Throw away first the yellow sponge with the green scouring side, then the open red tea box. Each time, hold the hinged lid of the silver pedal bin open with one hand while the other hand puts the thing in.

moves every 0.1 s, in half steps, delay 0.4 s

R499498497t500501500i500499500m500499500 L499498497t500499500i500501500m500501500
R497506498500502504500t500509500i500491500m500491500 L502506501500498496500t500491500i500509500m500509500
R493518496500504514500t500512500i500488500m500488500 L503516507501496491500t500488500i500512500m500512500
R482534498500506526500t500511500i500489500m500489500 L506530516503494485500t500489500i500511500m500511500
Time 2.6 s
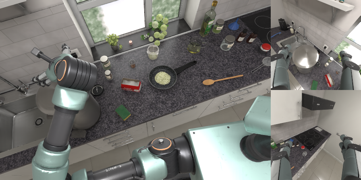C562 R691604359559534574581476447126t500425646i512574647m488574647e707636284 L421610336433550554555485582126t500575645i512426647m488426647e437622240

R472550503496508536500t500508499i500490499m500490499 L509542527502490478500t500492500i500511500m500511500
R465562503495512542500t500507500i500489500m500489500 L511552531503488473500t500493500i500511500m500511500
R457564503493512543500t500506500i500489500m500489500 L513554528503488473500t500494500i500511500m500511500
R452566507494512546500t500506500i500489500m500489500 L515558529503488473500t500494500i500504500m500504500
R453564510492514545500t500507500i500496500m500496500 L514558530503486473500t500494500i500504500m500504500
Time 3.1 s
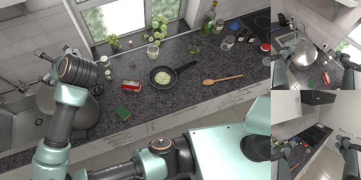C562 R687611360555545570581489443104t500438646i512560647m488560647e706628275 L423617340436557552549478584105t500562646i512440647m488440647e439617241

R452562512492514545500t500508500i500496500m500496500 L514558530503486473500t500501500i500501500m500501500
R451556513493516543500t500508500i500497500m500497500 L514556530503488473500t500494501i500510500m500510500
R448554514493516543500i500492500m500492500 L514558530504488472500t500499500i500501500m500501500
R446550513493516541500t500500499i500498500m500498500 L512556529505486474500t500496500i500502500m500502500
R444548514493518541500t500499500i500498500m500498500 L512556529505486474500t500483498i500510499m500510499
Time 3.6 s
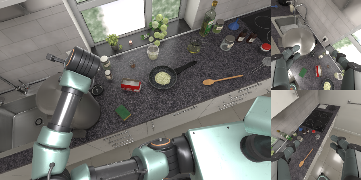C562 R675629362541568560572516433082t500448646i512548647m488548647e700614269 L426632348445570546531466589088t500554646i512450647m488450647e441610246

R445546515493518541500t500513499i500491499m500491499 L512554529503488473500t500498499i500498500m500498500
R443544518493518543500t500502500i500502500m500502500 L511554531503488473500
R440542519492518542500 L511554531503486473500i500493500m500493500
R440540519491518540500 L509554530505486474500
R436540518490520541500 L509556530505486474500
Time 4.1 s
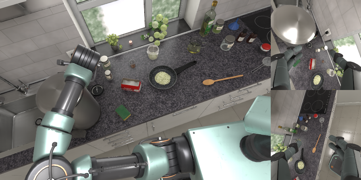C562 R660644366521584550550535420070t500454646i512542647m488542647e691598270 L430649357459580543510457590068t500543646i512458647m488458647e442606253

R433538516490520541500 L508556529505486474500
R433536516490518541500 L509554527505486474500
R434536514490518541500 L510554528506486473500
R434536514488520540500 L512556529505486474500
R435538513487518539500 L511556526505486474500
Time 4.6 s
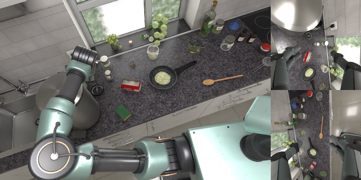C562 R642655371496591540519540410073t500454645i512545647m488545647e681588278 L432664366473587541488455588082t500550645i512451647m488451647e442603263

R436538511487518539500 L510556525505486474500
R436536507487520542500 L513558525505486474500
R441534503487520539500 L514556523506486475500
R447536501487520539500 L515556521506484475500
R451534499485520538500 L514558519506484475500
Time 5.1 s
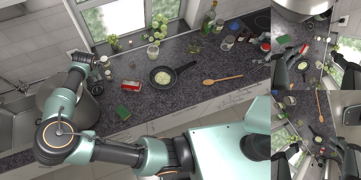C562 R623666375469589533489530405073t500454645i512545647m488545647e673582290 L435680374490590542465457583082t500550645i512451647m488451647e442605273

R457532496485522538500 L514558516508484477500
R463530495486524536500 L516558513508484477500
R468530491484526535500 L516558508506484475500
R475526491486526534500 L516556505507484478500
R482524488484528532500 L516556501507482478500
